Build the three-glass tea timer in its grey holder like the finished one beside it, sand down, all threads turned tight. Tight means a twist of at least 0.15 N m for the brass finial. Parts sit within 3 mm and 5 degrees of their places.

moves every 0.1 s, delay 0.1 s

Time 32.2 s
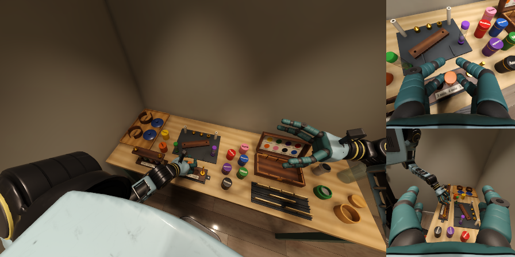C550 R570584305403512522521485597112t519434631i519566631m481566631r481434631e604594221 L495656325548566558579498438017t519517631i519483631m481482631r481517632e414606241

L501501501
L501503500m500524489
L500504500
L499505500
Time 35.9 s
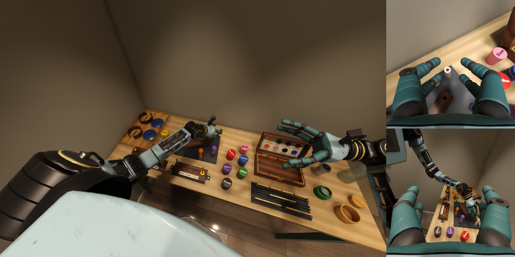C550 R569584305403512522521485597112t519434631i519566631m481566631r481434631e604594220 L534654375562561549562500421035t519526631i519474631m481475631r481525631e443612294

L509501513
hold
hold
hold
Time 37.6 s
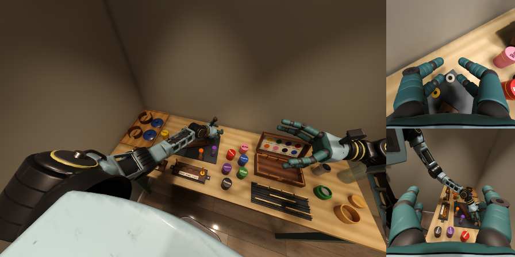C550 R569584305403512522521485597112t519434631i519566631m481566631r481434631e604594220 L537664380563561548560500420023t519521630i519481630m481481630r481519630e452609300

hold
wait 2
Lt500495500i500505500m500505500r500495500
Li500510500m500510500r500490500
Lt500495500i500510500
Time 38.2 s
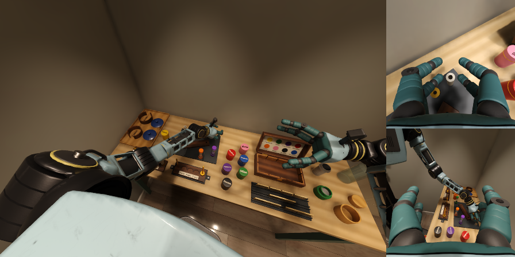C550 R569584305403512522521485597112t519434631i519566631m481566631r481434631e604594220 L537665380563561548560500420028t519522631i519478631m481478631r481522631e452609300

L498499498t500495500i500505500m500504500r500495500
Lt500495500i500503500m500499500r500501500
Lt500498499i500502499m500504499r500496499
L499499499t500498498i500506498m500508497r500493497
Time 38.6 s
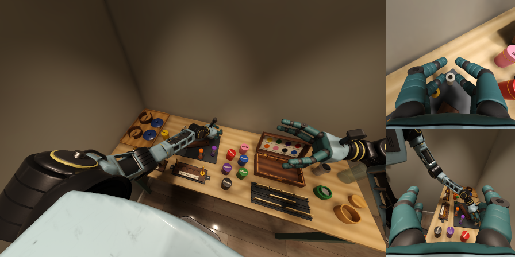C550 R569584305403512522521485597112t519434631i519566631m481566631r481434631e604594220 L537665380563561548560500420012t519515631i519486631m481484631r481515631e452609300

hold
Lt500497499i500506498m500509497r500491497
Lm500508498r500492498
hold
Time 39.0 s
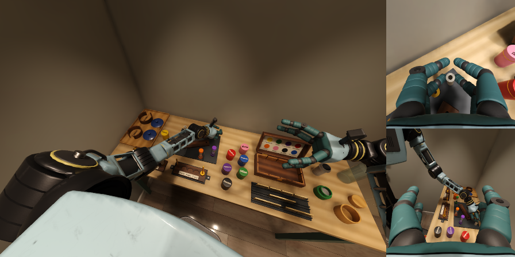C550 R569584305403512522521485597112t519434631i519566631m481566631r481434631e604594220 L537665380563561548560500420005t519513629i519492629m481485631r481514631e452609300

Li500501500
hold
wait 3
L499498499
L499488499500501500500
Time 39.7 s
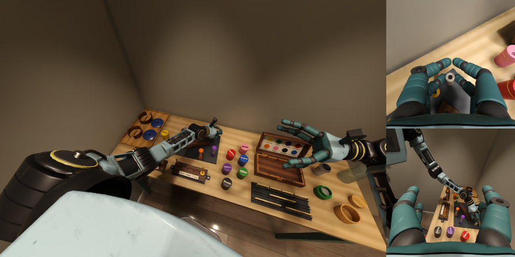C550 R569584305403512522521485597112t519434631i519566631m481566631r481434631e604594220 L537665380563561548560500420001t519511629i519494629m481485631r481514631e452609300

L499475499
L499458498500503500500e484497505
L497446495501506500500
L494444486501508500500
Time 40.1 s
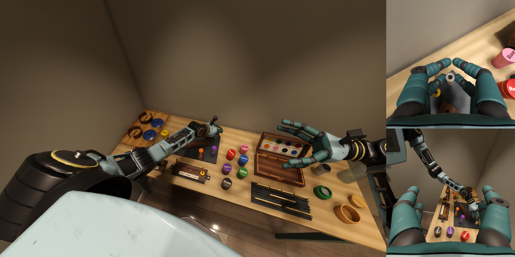C550 R569584305403512522521485597112t519434631i519566631m481566631r481434631e604594220 L537659380564561547560500420001t519511629i519494629m481485631r481514631e450609300

L491448474500509500500
L486459459500510500500
L481469446500510500500
L478480437500510500500
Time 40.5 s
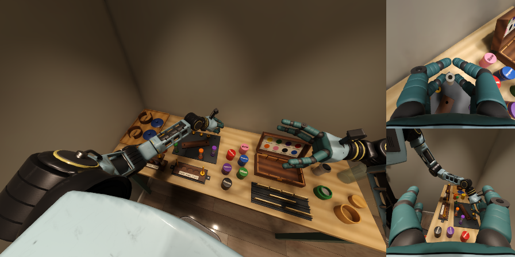C550 R569584305403512522521485597112t519434631i519566631m481566631r481434631e604594220 L535643374567561542553500415001t519511629i519494629m481485631r481514631e440608300

L476487431500510499500
L476491429500510499500e452497473
L475493429499510500500
L476494429499510500500
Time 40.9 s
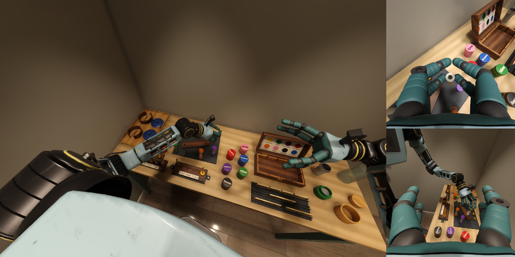C550 R570584305403512522520485597112t519434631i519566631m481566631r481434631e604594220 L528638354571561535544501410001t519511629i519494629m481485631r481514631e426609292

L476494430499510500500
L478495435499509500500
L480495442500508500500
L484496452500507500500
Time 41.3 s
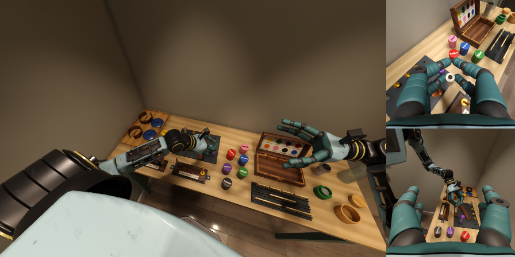C550 R570584305403512522520485597112t519434631i519566631m481566631r481434631e604594220 L521636334574561528535500406001t519511629i519494629m481485631r481514631e412606283

L487497461
L492498475
L495499486499502499500
hold
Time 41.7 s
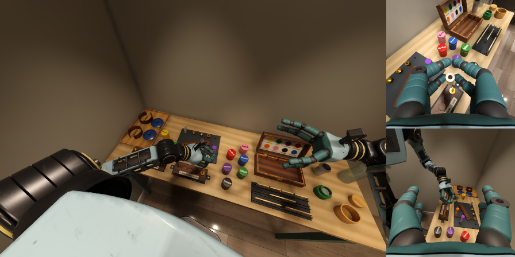C550 R570584305403512522521485597112t519434631i519566631m481566631r481434631e605594220 L517635321575561524530501405001t519511629i519494629m481485631r481514631e405602277

hold
hold
hold
L498500498500500501500
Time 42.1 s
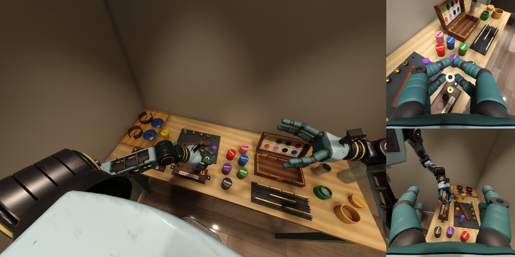C550 R570584305403512522521485597112t519434631i519566631m481566631r481434631e604594220 L517635319576561523529500404001t519511629i519494629m481485631r481514631e404601277

L496501497
L494502496501500501500
L492503496501500501500
L492504496501500501500
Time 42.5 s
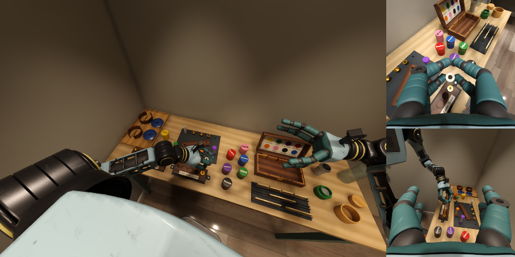C550 R570584305403512522521485597112t519434631i519566631m481566631r481434631e604594220 L516635319576561523529500404001t519511629i519494629m481485631r481514631e403601277

L493505497
L495506497500500501500
L497506498
L499507499
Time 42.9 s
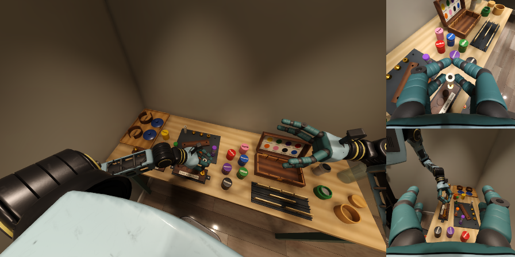C550 R570584305403512522521485597112t519434631i519566631m481566631r481434631e605594220 L514637318575562523529501404001t519511629i519494629m481485631r481514631e402600276

L499508499
hold
hold
hold
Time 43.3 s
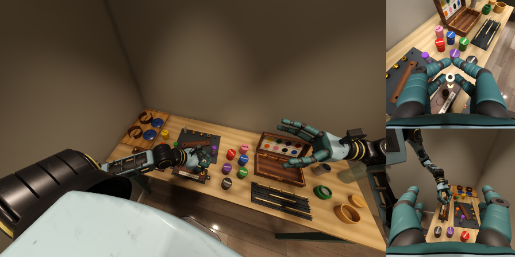C550 R570584305403512522521485597112t519434631i519566631m481566631r481434631e604594220 L513639318575562523529501404001t519511629i519494629m481485631r481514631e402600275

hold
L500507499
L500516499
L500526499
L499532499
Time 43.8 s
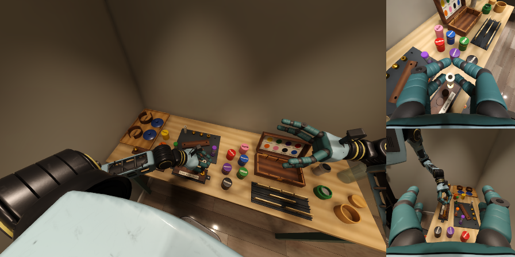C550 R570584305403512522521485597112t519434631i519566631m481566631r481434631e605594220 L514641318575562523529501404001t519511629i519494629m481485631r481514631e402600275

L499533499
L499533499
L499529499
L499526499
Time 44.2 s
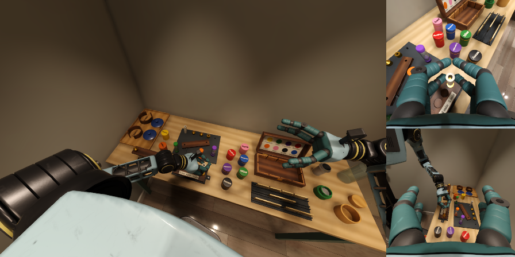C550 R570584305403512522521485597112t519434631i519566631m481566631r481434631e605594220 L514651318575562523529501404001t519511629i519494629m481485631r481514631e404602274

L499521499e504503503
L499516499e503502503
L499510499e502501503
hold
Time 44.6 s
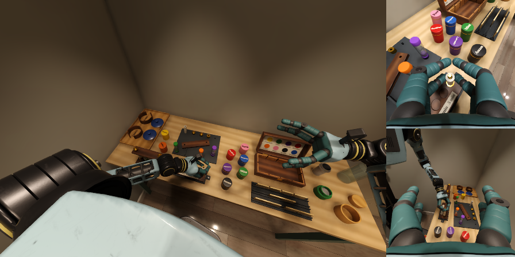C550 R570584305403512522521485597112t519434631i519566631m481566631r481434631e605594220 L514658318575562523529501404001t519511629i519494629m481485632r481514631e405603274

hold
hold
hold
Lt500501500i500498500m500507497r500494497
Lt500506501i500492501m500501498r500501499
